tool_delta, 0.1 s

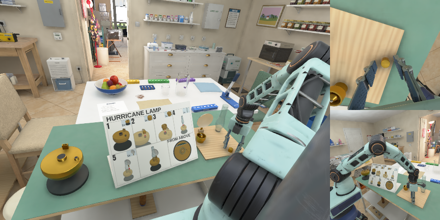R 412 601 658, 0 100 0, 75 0 -67, 50. Base. Camera 635, 4 51 86, 100 -8 0

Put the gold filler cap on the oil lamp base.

R500500500500500500460
